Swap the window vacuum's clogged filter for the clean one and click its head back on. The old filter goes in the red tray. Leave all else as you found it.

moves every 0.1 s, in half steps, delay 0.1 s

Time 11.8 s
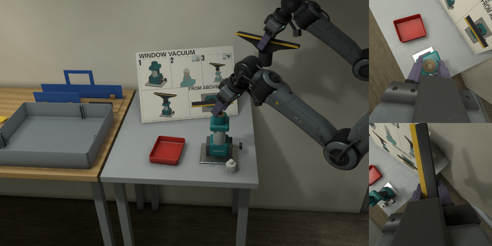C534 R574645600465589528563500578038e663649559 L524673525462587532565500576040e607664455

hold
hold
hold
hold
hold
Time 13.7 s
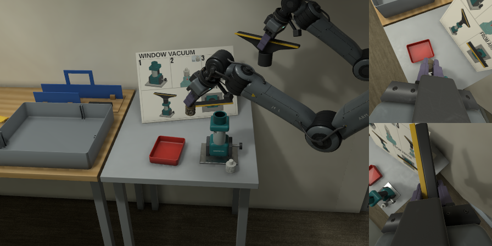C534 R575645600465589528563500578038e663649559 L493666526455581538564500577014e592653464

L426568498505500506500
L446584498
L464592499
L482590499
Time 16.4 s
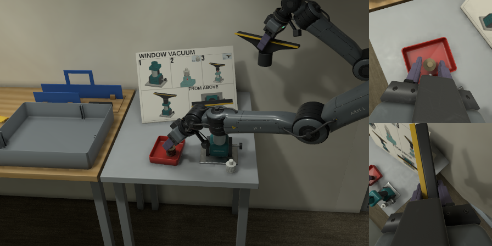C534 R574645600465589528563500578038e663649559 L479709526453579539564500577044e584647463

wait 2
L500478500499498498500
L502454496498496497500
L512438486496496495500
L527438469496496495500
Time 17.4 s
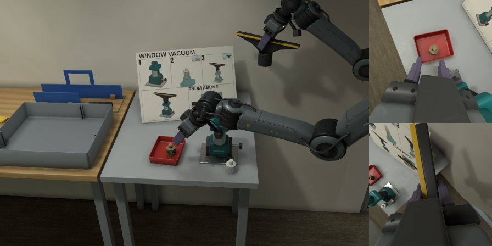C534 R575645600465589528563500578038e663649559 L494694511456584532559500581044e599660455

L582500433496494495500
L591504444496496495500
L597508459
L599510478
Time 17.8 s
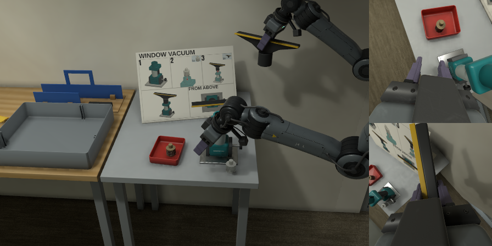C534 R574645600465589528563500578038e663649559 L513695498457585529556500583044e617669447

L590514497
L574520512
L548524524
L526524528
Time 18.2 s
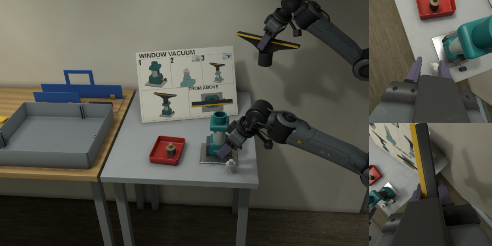C534 R575645600465589528563500578038e663649559 L529699500457586529556501583044e628672438

L512516519
hold
hold
hold
hold
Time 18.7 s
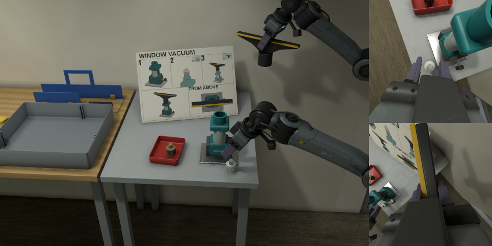C534 R574645600465589528563500578038e663649559 L531701502457586529556500583044e628672436

hold
L501514502
L503528500
L507534500
L507534500
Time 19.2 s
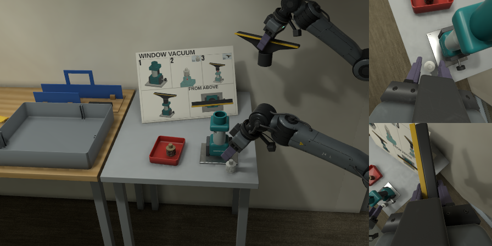C534 R574645600465589528563500578038e663649559 L531705502457586529556500583044e629672436

L504530499
L503522500
hold
L500502500
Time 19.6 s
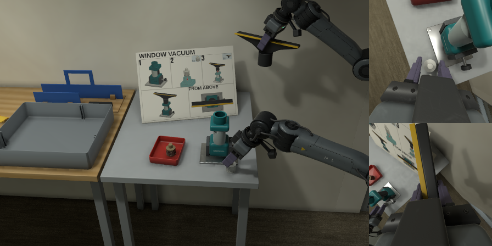C534 R574645600465589528563500578038e663649559 L532711502457586529556500583044e630672435

L500500500
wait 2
L500500500500500500460
L500500500500500500460
L500500500500500500460
hold
L500500500500500500460
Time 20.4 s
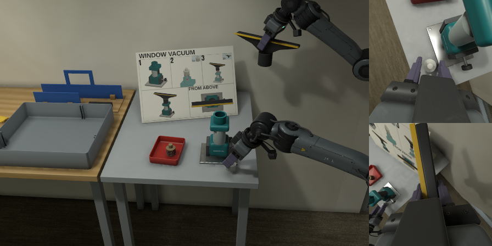C534 R574645600465589528563500578038e663649559 L532711502457586529556500583034e630672435

hold
hold
hold
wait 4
L500482500
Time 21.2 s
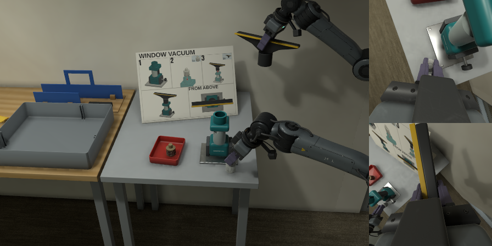C534 R574645600465589528563500578038e663649559 L532711502457586529556500583014e630672435

L500462500500502500500
L498444501
L498430501499504498500
L497414502
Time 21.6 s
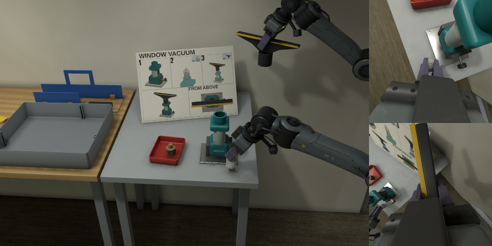C534 R575645600465589528563500578038e663649559 L532701502458586529557500582014e629672437

L496402505500504500500
L496396508500506500500
L495396514
L493400523502504499500
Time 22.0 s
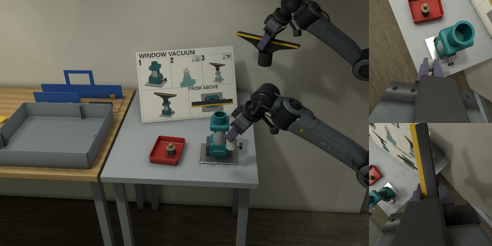C534 R575645600465589528563500578038e663649559 L532680503459586531560500580014e622670443

L487404532500506500500
L480420553
L473444571500504500500
L471474575
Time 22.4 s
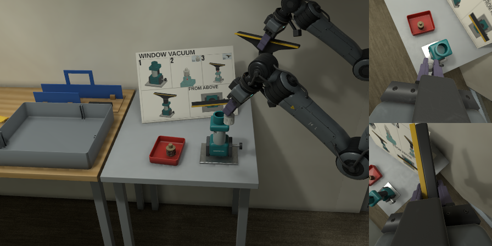C534 R574645600465589528563500578038e663649559 L528661513460586532563501578014e608665453

L475500569502504499500
L483524543
L493536518
L500526503
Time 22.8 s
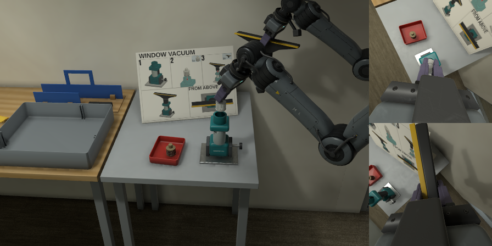C534 R574645601465589528563500578038e663649559 L524662525461586533565500576014e605662457

hold
hold
L498500501
L500502500
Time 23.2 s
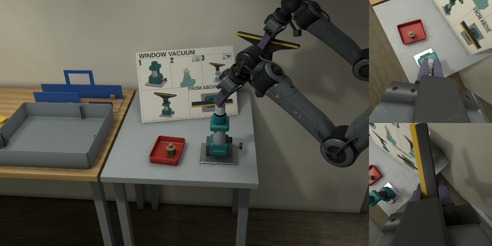C534 R574645600465589528563500578038e663649559 L524664525461586533565500576014e605663457

hold
hold
L501502502
L501506502
L500510500
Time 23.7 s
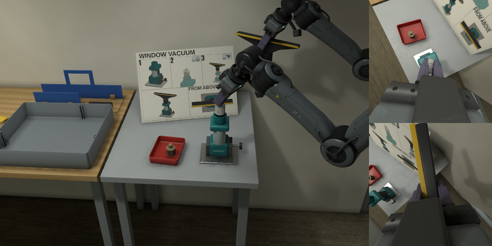C534 R574645600465589528563500578038e663649559 L524664525461586533565500576014e605663456

L500510500
L500510500
L500512500
L500514500
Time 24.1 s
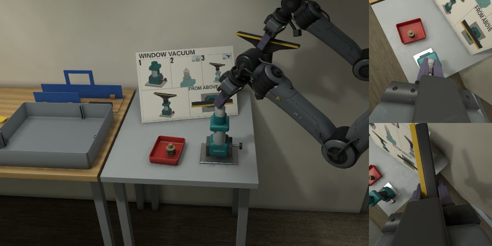C534 R574645600465589528563500578038e663649559 L524667525461586533565500576014e606663456

L500512500
L500510500
L500510500
L500512500
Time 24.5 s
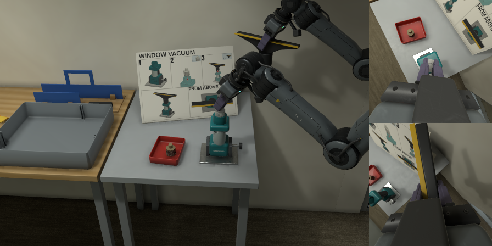C534 R574645600465589528563500578038e663649559 L524669525461586533565500576014e607664455

L500512500
L500510500
L500510500
L500512500
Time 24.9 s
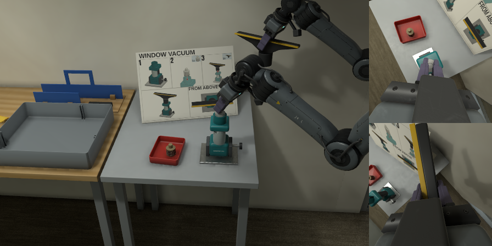C534 R574645600465589528563500578038e663649559 L524672525461586533565500576014e608664454

L500510500
hold
hold
L500502500498500501530
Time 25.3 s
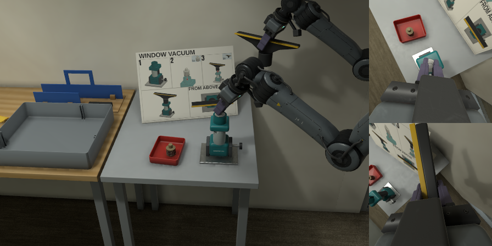C534 R574645600465589528563500578038e663649559 L524673525461586533565500576014e608664454

hold
L500502500500500500500
hold
hold
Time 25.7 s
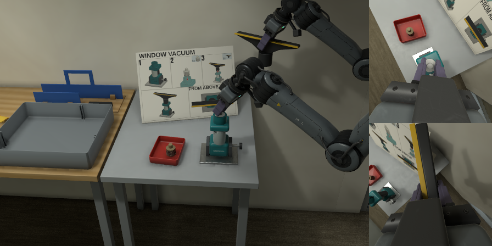C534 R574645600465589528563500578038e663649559 L524674525461586533565500576038e608665454

L500500500
hold
hold
L500480500
L500460500
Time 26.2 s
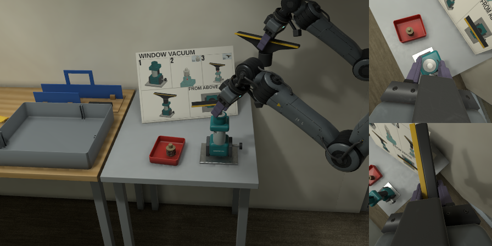C534 R575645600465589528563500578038e663649559 L524673525461586533565500576044e608664454

L498452501
L500460500
L500476500
hold
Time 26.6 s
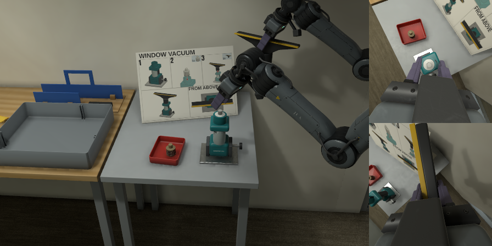C534 R574645600465589528563500578038e663649559 L524664525461586533565500576044e605663456

L500500500
hold
hold
B500500507
B500500520
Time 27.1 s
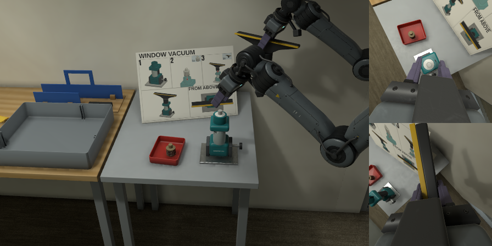C534 R574645600465589528562500578038e662649558 L524664525461586533565500576044e605663456

B500500534
B500500546
B500500556
B501500564
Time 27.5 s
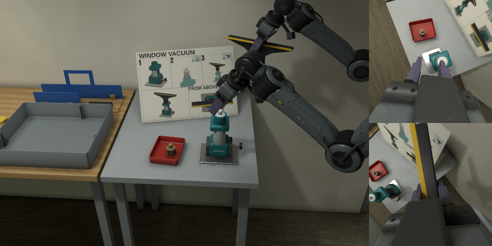C534 R560645587462589524553500585038e651649555 L519664507457586529555500583044e608663446

B501500570
B500500573
B500500572
B500500569
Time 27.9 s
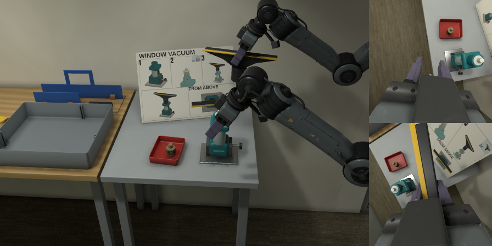C534 R538645559457589515534500594038e633649547 L515664471452586519536500593044e616663431

B500500564
B500500556
B500499545
B500499533
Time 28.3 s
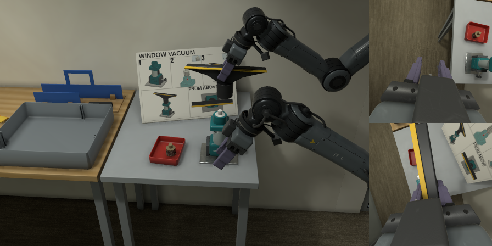C534 R525645530455589507516500599038e621649538 L518664440449586510518500598044e624663420

B500500520
hold
hold
hold
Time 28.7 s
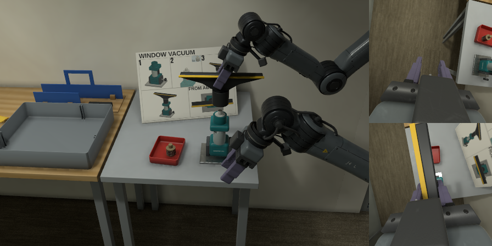C534 R522645523455589505511500599038e619649535 L520664432449586507513500599044e626663418

hold
hold
R500512500
R498524501
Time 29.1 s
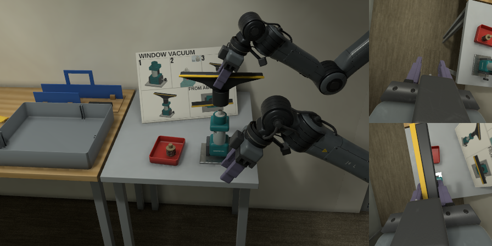C534 R522645523455589505511500599038e620649535 L520664432449586507513500599044e626663418

R498530501
R500528500
R500526500
R500526500
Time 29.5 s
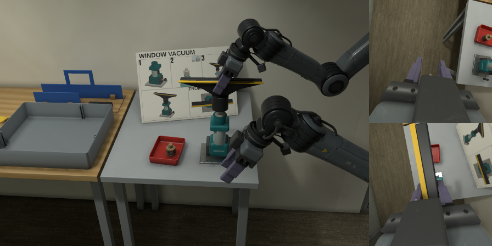C534 R522652523455589505511500599038e622652536 L520664432449586507513500599044e626663418

R500524500
R500520500
R500520500
R500524500
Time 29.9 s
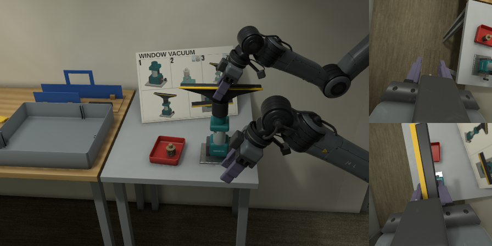C534 R522657523455589505511500599038e624653536 L520664432449586507513500599044e626663418

R500526500
R500524500
R500520500
R500518500
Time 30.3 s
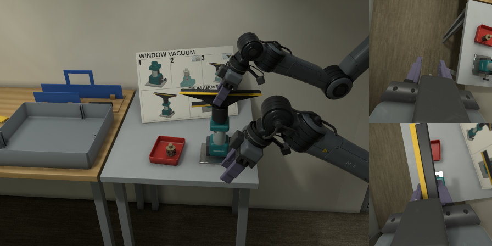C534 R522663523455589505511500599038e626655536 L520664432449586507513500599044e626663418

R500514500
R500512500
R500520500
R502526499
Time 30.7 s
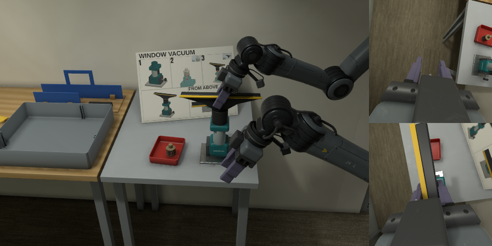C534 R522664523455589505511500599038e627655537 L520664433449586507513500599044e626662418

hold
R500526500
hold
hold
R500510497
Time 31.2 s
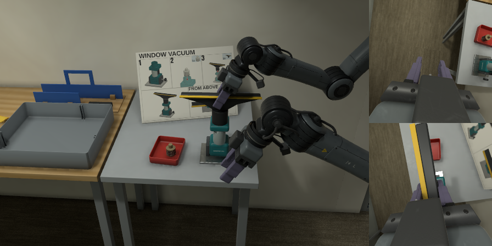C534 R522665523455589505511500599038e627656537 L520664433449586507513500599044e626663418

R500498497
R499496498
hold
hold
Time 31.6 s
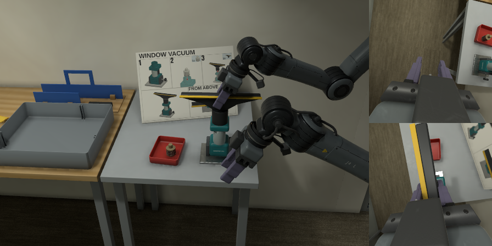C534 R522665523455589505511500599038e627655537 L520664432449586507513500599044e626663418

R499498498500500500540
R499500498500500500540
R499500498500500500540
R499500498500500500540
R500500500500500500535
hold
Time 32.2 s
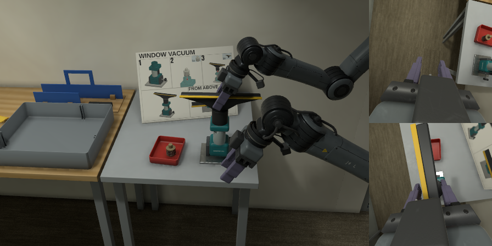C534 R522665523455589505511500599066e627655537 L520664432449586507513500599044e626663418

hold
hold
hold
hold
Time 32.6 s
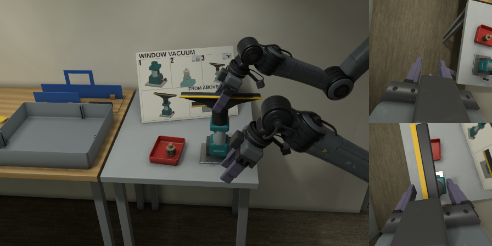C534 R522665523455589505511500599079e627655537 L520664432449586507513500599044e626663418

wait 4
R503484500
R504466499
R507450500e488490487
R512444499e485488484
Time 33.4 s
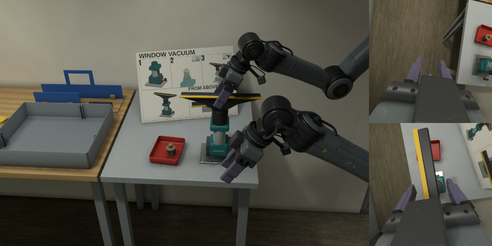C534 R523658523454589505511500599079e625654536 L520664432449586507513500599044e626663418

R519440498e486490488
R523440497e488490491
R525448496
R522460496
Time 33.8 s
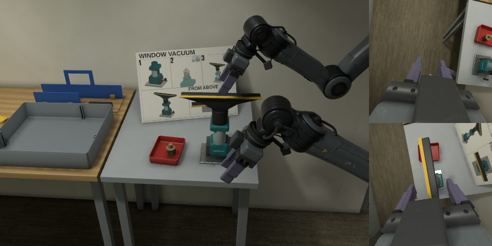C534 R528645522454589505511500599079e623652533 L520664432449586507513500599044e626662418

R514478499
hold
hold
hold
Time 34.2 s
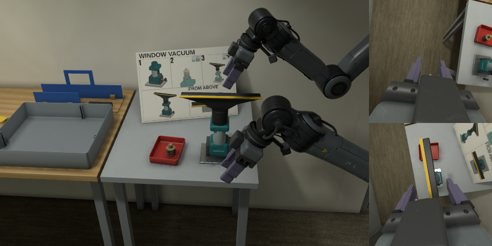C534 R530642522455589505511500599079e623652533 L520664432449586507513500599044e626662418

hold
hold
hold
hold
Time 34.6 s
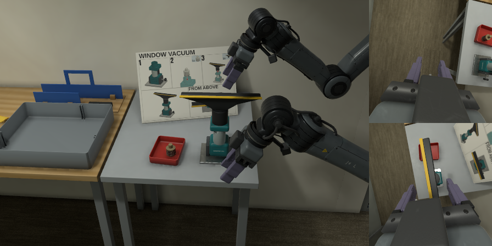C534 R530642522455589505511500599079e623652533 L520664432449586507513500599044e626662418

hold
hold
hold
hold
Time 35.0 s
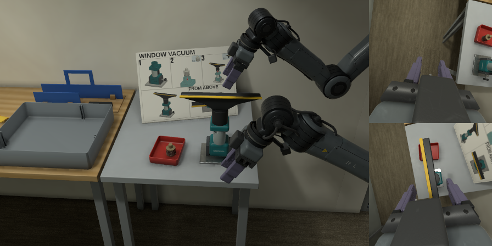C534 R530642522455589505511500599079e623652533 L520664432449586507513500599044e626662418

done
